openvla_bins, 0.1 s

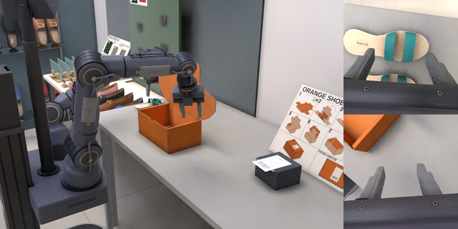R 75 -3 1436, 14 74 66, 98 -2 -18, 50. L -91 -121 2092, -11 85 52, 83 -21 52, 81. Base. Camera 738, -1 -93 -37

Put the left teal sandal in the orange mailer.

128 128 128 128 128 128 117 127 136 133 128 128 128 188 128 128 128
